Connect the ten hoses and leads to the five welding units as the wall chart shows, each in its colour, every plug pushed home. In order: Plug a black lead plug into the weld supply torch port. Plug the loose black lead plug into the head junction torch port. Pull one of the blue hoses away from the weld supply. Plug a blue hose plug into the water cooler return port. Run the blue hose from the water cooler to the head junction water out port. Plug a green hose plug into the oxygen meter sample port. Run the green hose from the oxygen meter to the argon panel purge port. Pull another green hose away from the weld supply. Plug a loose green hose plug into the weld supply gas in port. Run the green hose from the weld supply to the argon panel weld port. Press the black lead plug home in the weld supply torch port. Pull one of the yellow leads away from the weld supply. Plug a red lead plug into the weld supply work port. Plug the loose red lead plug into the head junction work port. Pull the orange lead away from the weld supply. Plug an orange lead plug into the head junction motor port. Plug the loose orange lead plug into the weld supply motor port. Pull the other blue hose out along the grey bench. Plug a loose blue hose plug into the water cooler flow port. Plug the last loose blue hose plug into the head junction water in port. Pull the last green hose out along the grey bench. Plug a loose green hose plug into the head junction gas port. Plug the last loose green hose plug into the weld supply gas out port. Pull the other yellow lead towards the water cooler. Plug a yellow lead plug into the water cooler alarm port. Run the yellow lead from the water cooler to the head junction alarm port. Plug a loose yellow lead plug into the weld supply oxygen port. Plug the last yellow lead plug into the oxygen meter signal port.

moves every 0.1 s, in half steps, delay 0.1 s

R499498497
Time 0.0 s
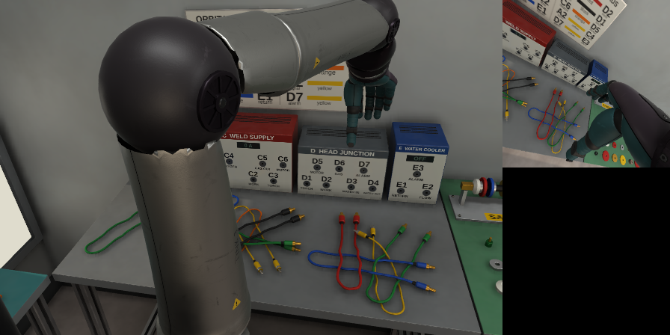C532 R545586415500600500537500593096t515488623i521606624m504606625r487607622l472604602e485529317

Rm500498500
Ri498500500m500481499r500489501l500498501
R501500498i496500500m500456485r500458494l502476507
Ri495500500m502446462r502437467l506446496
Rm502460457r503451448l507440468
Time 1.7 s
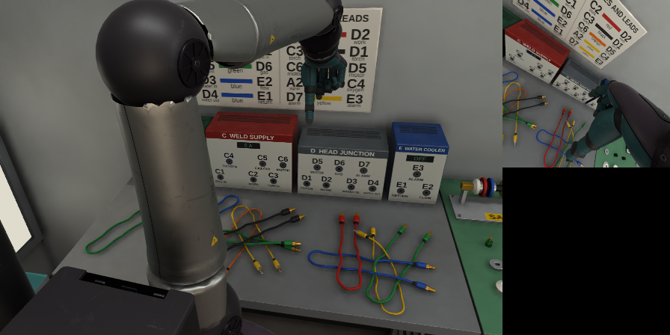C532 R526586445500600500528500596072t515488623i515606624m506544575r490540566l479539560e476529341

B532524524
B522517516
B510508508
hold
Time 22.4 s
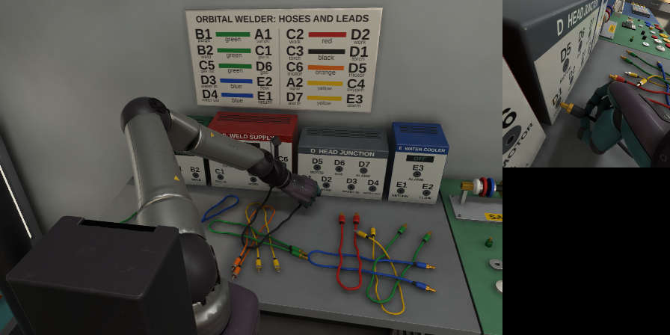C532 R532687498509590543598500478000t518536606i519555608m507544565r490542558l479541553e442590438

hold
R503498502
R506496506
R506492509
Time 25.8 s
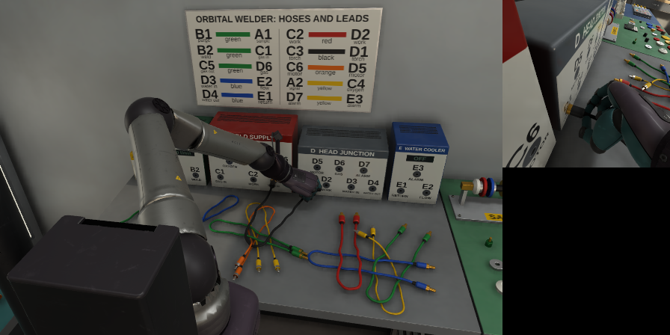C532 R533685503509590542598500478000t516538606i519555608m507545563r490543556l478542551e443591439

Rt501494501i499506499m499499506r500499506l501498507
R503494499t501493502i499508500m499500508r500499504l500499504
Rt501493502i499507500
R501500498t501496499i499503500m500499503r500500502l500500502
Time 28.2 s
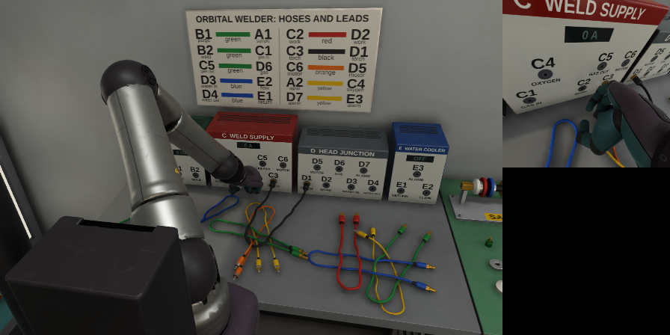C532 R484682505476591533580500560007t517531607i518563608m506543574r490540566l479539560e441567426

hold
hold
hold
hold
R495510508
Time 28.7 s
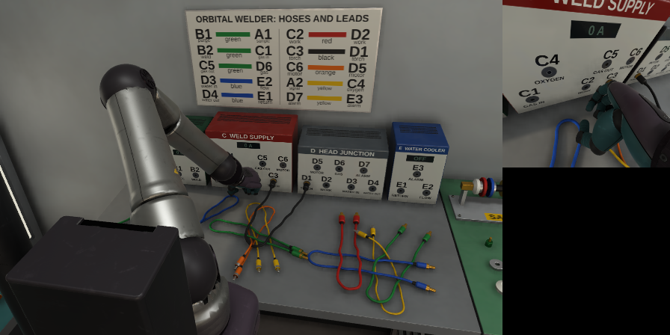C532 R483684506476591533580500560007t517531607i518563608m506543574r490540566l479539560e440569427

R487524516
R482540524
R480548523
R486548517
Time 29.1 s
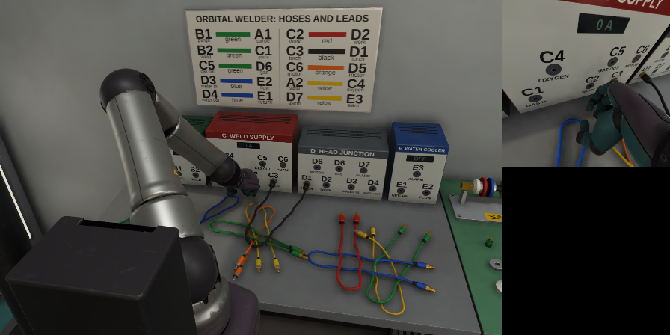C532 R481687508476591533580500560007t517531607i518563608m506543574r490540566l479539560e439573429

R493544507
R499530502500500500500
hold
hold
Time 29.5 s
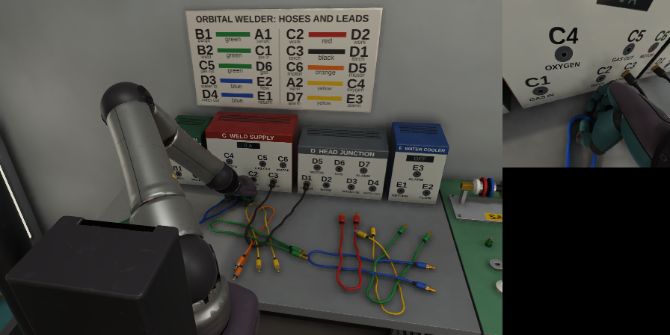C532 R479694511476591533580500560007t517531606i518563608m506543574r490540566l479539560e436580431

hold
Rt500505500i501495500
hold
Ri501495500
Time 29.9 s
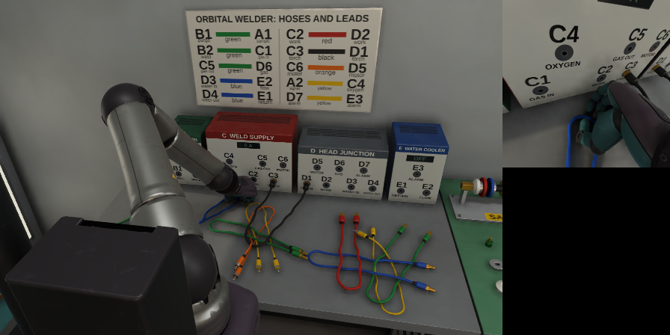C532 R479694511476591533580500560004t518533606i518561608m506543574r490540566l479539560e436580432

Ri500495500
hold
Rt499501501i500496501
Rt499502501i500496501
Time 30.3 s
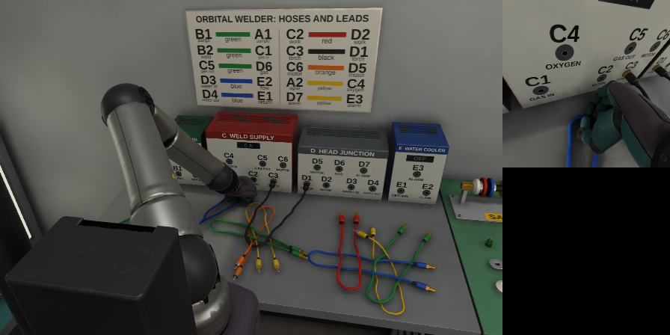C532 R479694511476591533580500560000t518536606i519554608m506543574r490540566l479539560e436580432

Rt499503500i500496500
Ri501495499
Rt500504500
Rt499500499i500499499
Rt500504498i501496498m500500499r500500499l500501499
Rt500507496i501493496m500500497r500500497l500500497
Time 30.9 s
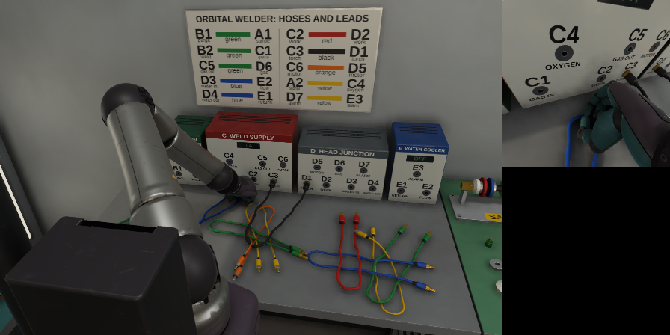C532 R479694511476591533580500560000t518537606i519553608m506543574r490540566l479539560e436580432

Rt500509496i501492496l501500497
Rm500500497r500500497l501500497
R501496496m500500497r500500497l501501497
R501486496m500500497r500500497
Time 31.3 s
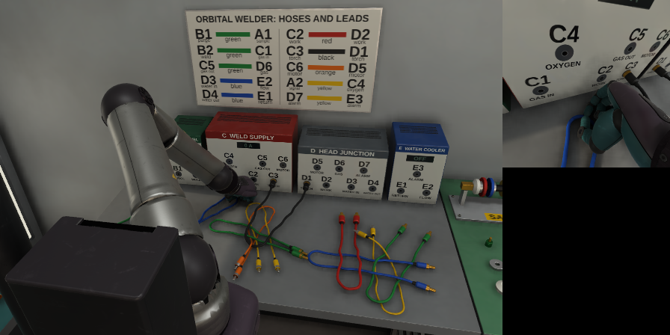C532 R479694511476591533580500560000t518537606i519552608m506543571r490540562l479539556e436580432

R502470497m500500497r500500497l500500498
R502452497t500507496m500500497r500500497l500500498
R501444498t500505497i501495497m500500497l500500498
R501446498t500504498i501496498m500500497r499501499l500501499
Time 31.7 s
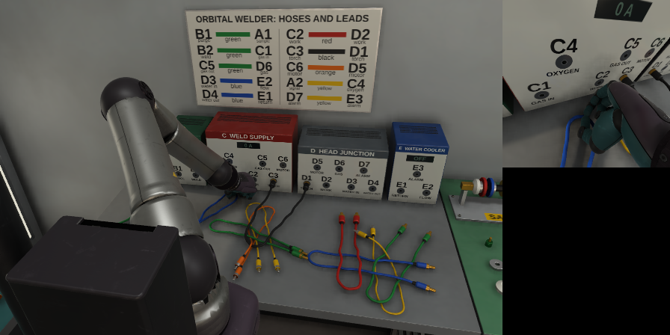C532 R479690511476591533580500560000t518537607i519552608m506544567r491540559l479540553e437577430

R501460498m500501498
Rr499502500l500501500
Rm500501500
Rm500500501
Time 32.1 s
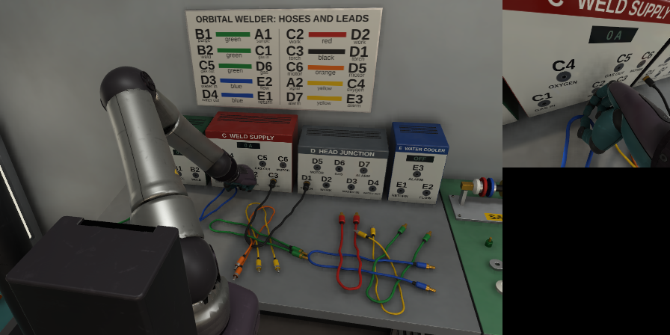C532 R479684511476591533580500560000t518537607i519552608m506544564r490541558l479541552e440571428

Rr500501500
hold
R501496496t500506497i501495497
R493478488499498502500i501494496m500500499r500501499
R484454480497496505500t500507496r500501498l500501499
R471424467495496508500m500501498
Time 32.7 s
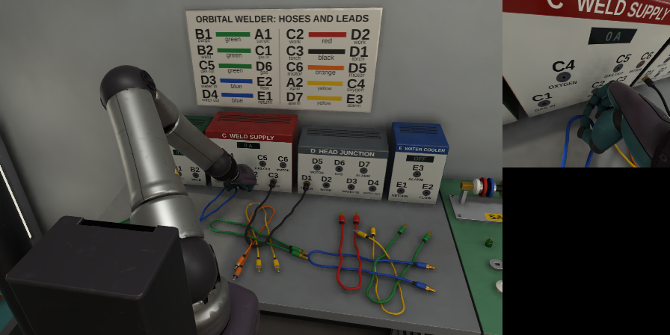C532 R479683510475591532580500560000t518537607i520552608m506544565r490542558l479541552e440570427

R462400456493494510500
R454384446492494512500
R449378440491492511500t500508496i501493496
R445378438490492512500t500509495i501491495
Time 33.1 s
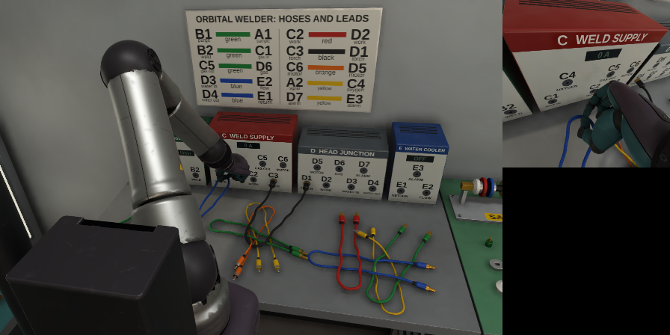C532 R473669504470591529578506562000t518537607i519552608m506545563r490543556l478542551e447555417

R443380434491492511500t501510494i502490494e575412386
R441384433492492512500t500512493i501489493
R440390432493494510500t500513492i500488492
R440400432492494509500t501514492
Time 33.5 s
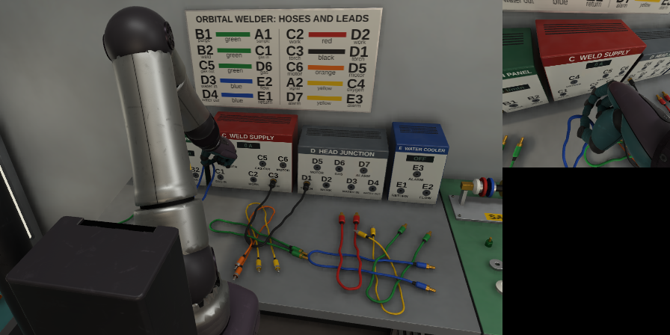C532 R464650494464590523575514564000t518537607i520552608m506545563r490543556l478542551e458539399

R441412433493494507500
R443424437493496507500
R443432437495496508500i503487491
R445436438496496507500
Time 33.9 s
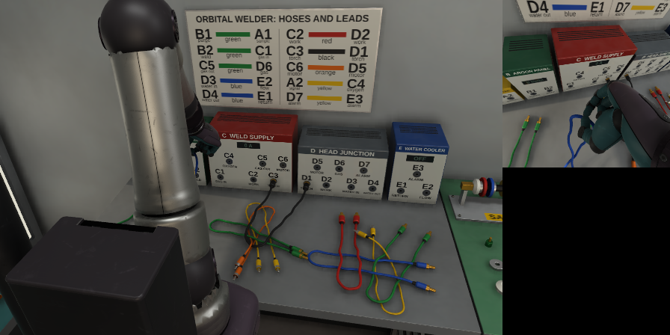C532 R454636484459589519573519566000t518538607i519552608m506545563r490543556l478542551e463532383

R447438439496496507500t501512493i502489493l500500499
R449438440496496507500t501508495i502492495m500500499r500500499
R450436441t500507496i501493496
R454430446497496505500
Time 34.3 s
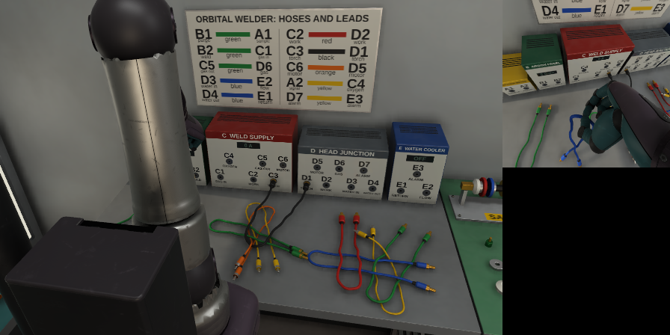C532 R445626474456588516571523566000t518537607i519552609m506545563r490543556l478542551e465530370

R460426452495498504500
R471422464t500508496
R480420475498498503500m500500501
R490424486499498502500t500507496
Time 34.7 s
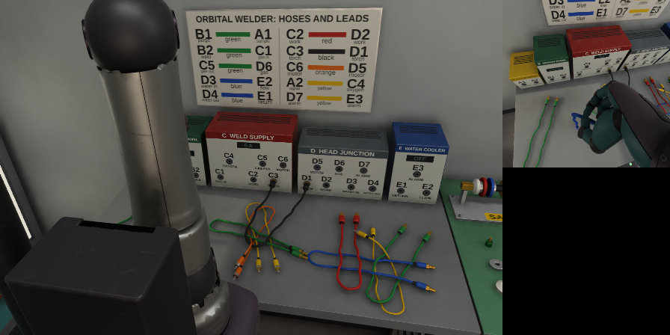C532 R438614466454588514570526567000t518537607i519552609m506545562r490543556l478542550e468529360

R497434493t501509495i502492495
R501456496t501510494i502491494
Rt501511494i502490493
Rt500512493i501489492
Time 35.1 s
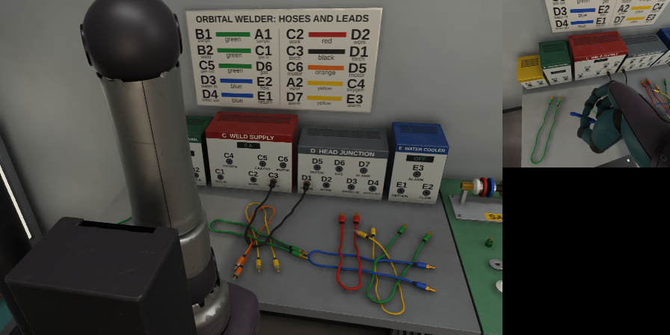C532 R437604465453587513569527567000t519537607i521552609m506545563r490543556l478542550e469529355

Ri502490493
Rt500507496i501493496m500500499
R501498498
R503498499500496500500
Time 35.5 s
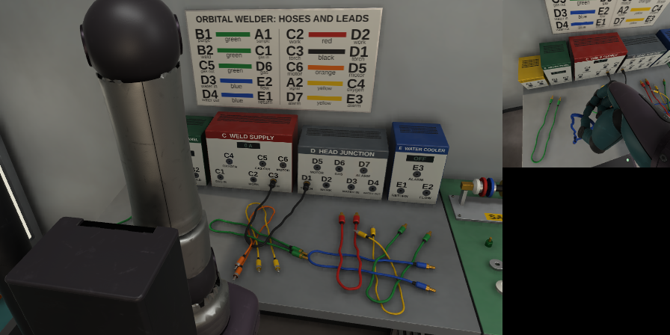C532 R437603465453587513569527567000t518537607i519552609m506545563r490543556l478542550e469529355

R511498502500482500500
R521498504500464500500
R537498505500448500500m500500501
R549498509500440500500
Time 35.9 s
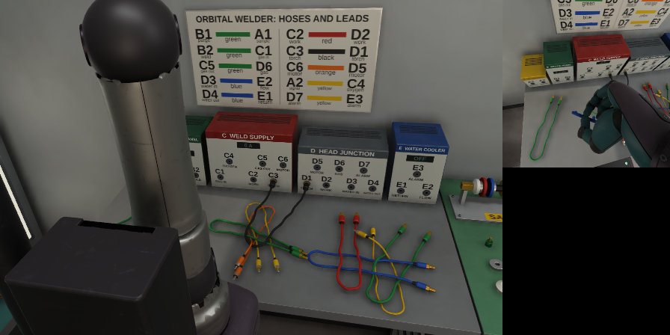C532 R438603465452587509564527572000t518537607i519552609m506545562r490543556l478542550e469529355

R566498512502436501500
R579498514502434501500
R596498518502434501500
R608498521502434501500t501508495i502493495
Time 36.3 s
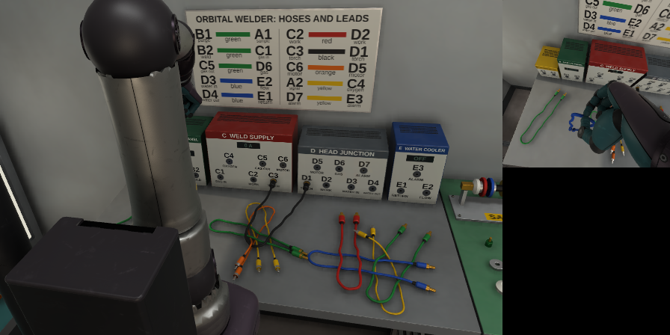C532 R447603466452587492536528589000t518537607i519552609m506545563r490543556l478542550e468529358

R625498525502434501500t500507496
R638498526502434501500i501493496
R647498527502434501500
R650498527502434501500
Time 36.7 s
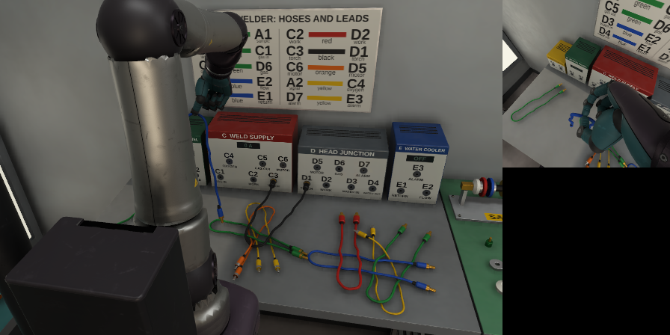C532 R466603470457587476502528596000t519537607i521552609m506545563r490543556l478542550e468530372

R650498527502436501500
R647500524502440501500t500509495i501492495
R639500522502456501500t500510494i501491494
R629500518t501511493i502490493
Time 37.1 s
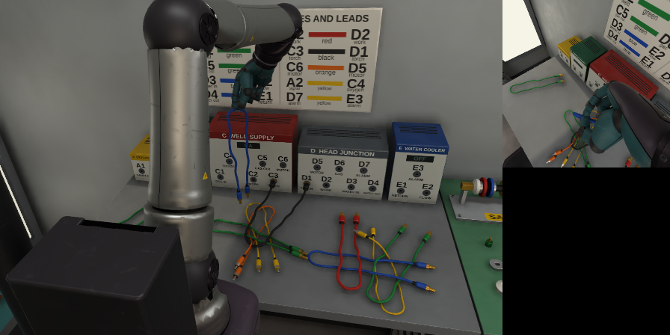C532 R490602474468587463469527591000t518537607i519552609m506545563r490543556l478542550e476536392

R614500515t501513493i502489492
R599500513t500514492i501488492
R583500512t501514491i503487491
R570502510
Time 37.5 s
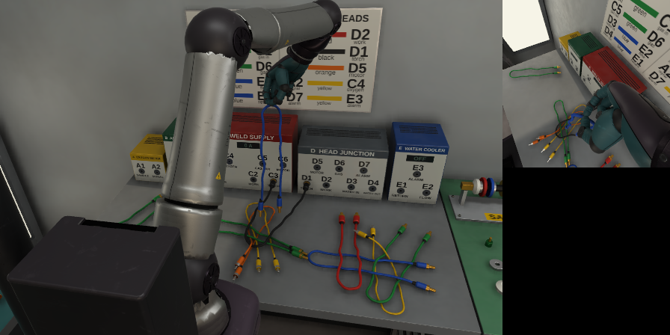C532 R509602477472587460459527587000t518537607i519552609m506545563r490543556l478542550e487544403

R554520505
R540542500
R526564493e509516515
R517578485502502501500
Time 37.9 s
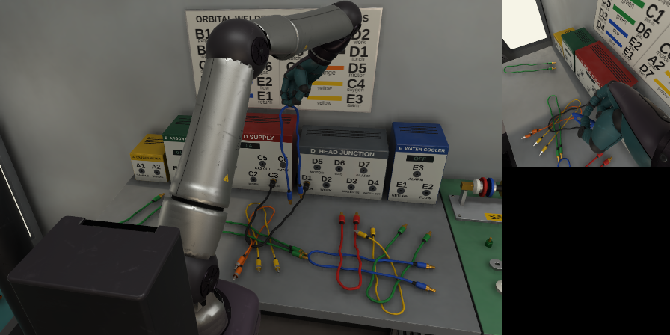C532 R519605479472587460459527587000t518537607i519552609m506545563r490543556l478542550e493548407

R514584471504502501500
R515586455506502502500
R524582434506502502500t501513492i503488492
R532576415506504502500t501514491i503487491
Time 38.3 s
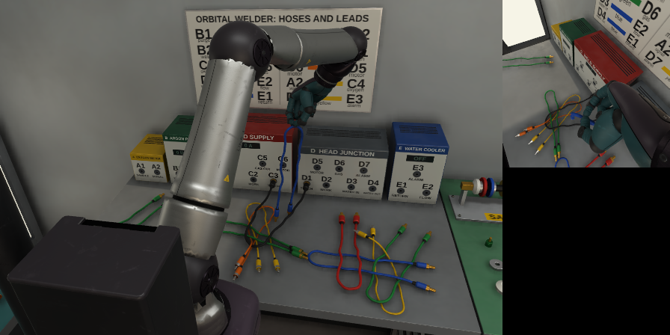C532 R522618476471588461459525588000t518537607i519552609m506545563r490543556l478542550e494549408

R538572403506504502500t500511494i502490494
R542570396509504501500t500508496i501493496m500500499
R542572392509504501500
R544576390509504501500
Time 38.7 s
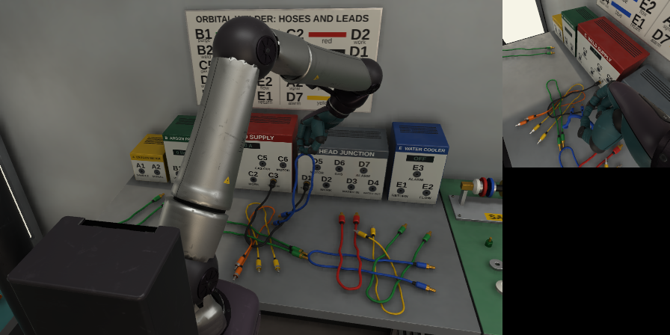C532 R528631462469589465461522590000t518537607i519552609m506545563r490543556l478542550e496546402

R545582388508504503500e534504481
R546586386508504503500
R546590386509504504500m500500501
R546592386511504502500
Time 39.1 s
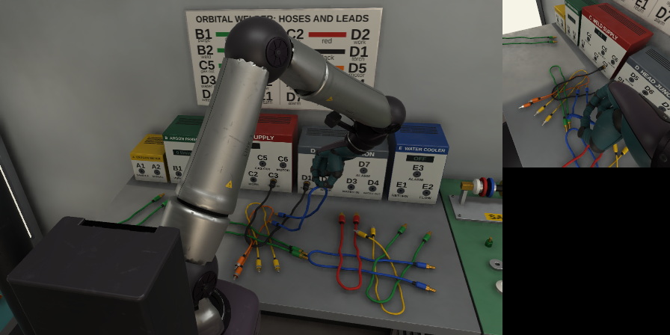C532 R535644445467590470463517591000t518537607i519552609m506545562r490543556l478542550e502546398

R544594390511504502500
R541596398511504502500
R537600407511504502500
R536604416511506502500
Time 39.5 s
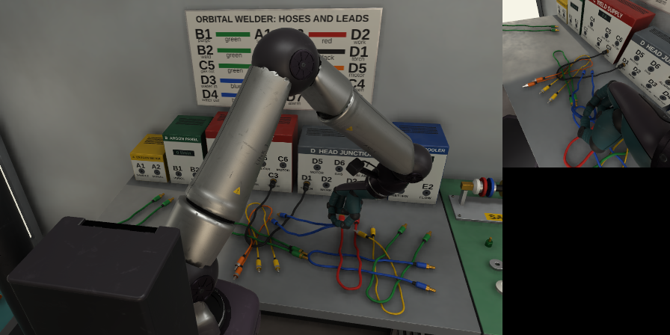C532 R542659427465591476465511593000t518537607i519552609m506545563r490543556l478542550e512551396

R534606422511506502500e583566487
R532606425511506502500e584574485
R528604435511504502500e578576484
R522598445508504503500e571574482
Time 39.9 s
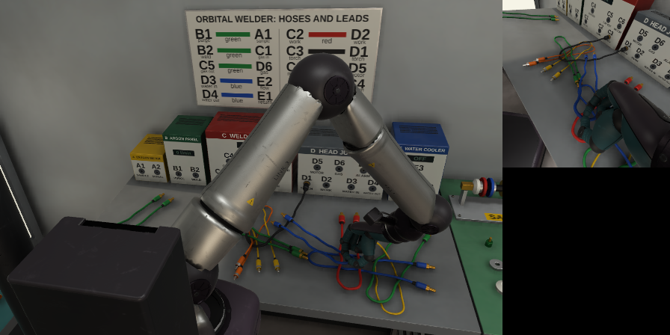C532 R548676415463591483467504594000t518537607i519552609m506545563r490543556l478542550e525560394

R514586461506502502500e556566487
R508570477504502501500
R503546488
hold
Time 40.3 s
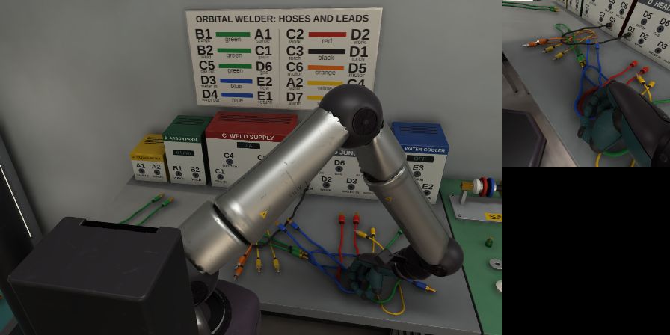C532 R551691408461591487469500595000t518537608i519552609m506545563r490543556l478542550e535571391

hold
Rt501509495i502492495
Rt500510494i502491494
Rt500511493i501490493
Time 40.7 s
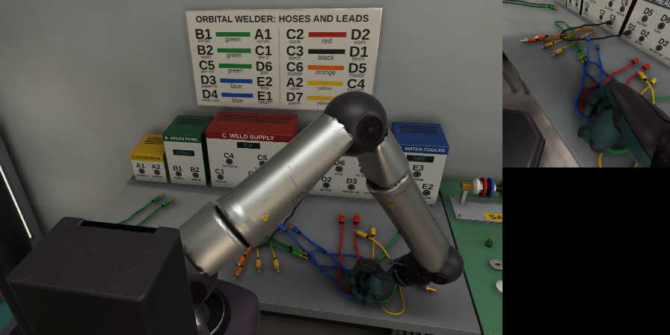C532 R552693408461591488469499595000t519537607i520552609m506545563r490543556l478542550e537573391

Rt500513492i501489492
Rt500512493i501489493r500500501l500500501
Rt500505496i500497496m500499504r500499504l501498502
R499504497t499495499i499508499m500499506r500498508l501499504
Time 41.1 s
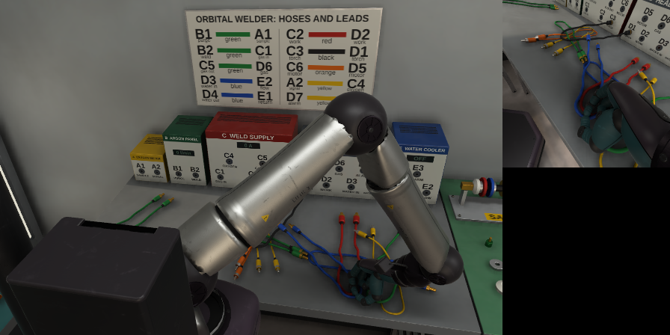C532 R551693408461591488469499595000t518538607i519552608m506545563r490543556l478542551e537573391

Rt499491501i498513500m500498508r500499505l501498507
Rt499489503i498513501m500500506l501499506
Rt500494501i498512502m500500504r500500502l500499504
Rt500498499i498511502m500500505
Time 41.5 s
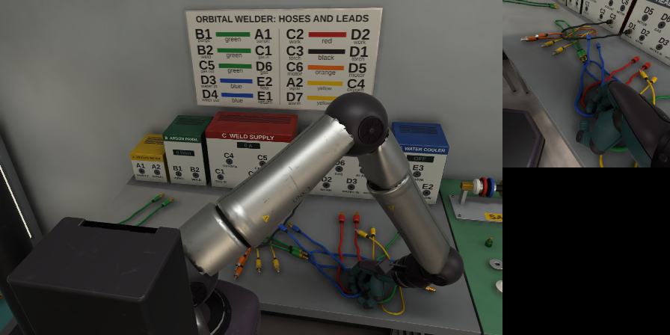C532 R552693407461591488469499595007t517530607i519560606m507543571r490541562l479539557e537573391

Ri498509503m499500505r500500502l500500501
R497494501m499501504r500500502
R497476501
R497454501i499505503m500500501r500499501
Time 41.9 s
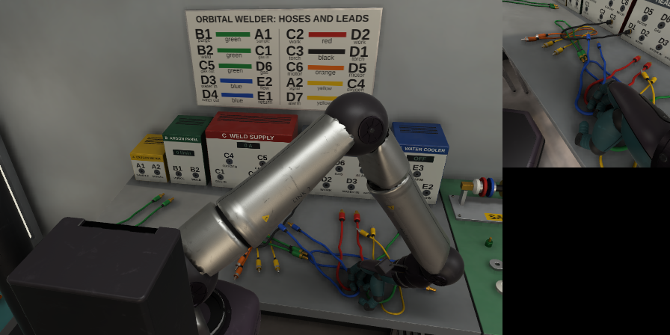C532 R552693407461591488469499595012t518528606i517567607m506544577r490541565l478539559e537573391

R497428501i500500501m500500499
R498416499i501495499m500500498
R498420499
R497436498i501496499m500500498
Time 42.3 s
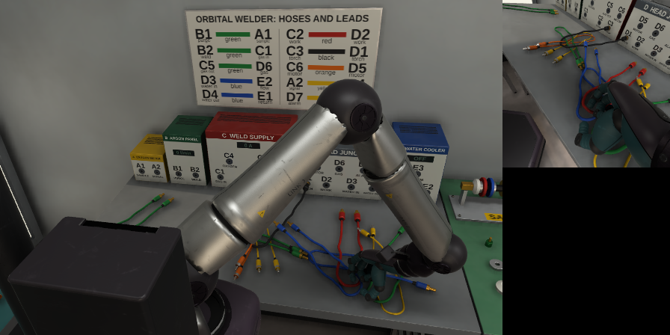C532 R552684408461591488469500595014t517528606i517570609m506544576r490540566l479539559e533567390

hold
R498480499
hold
hold
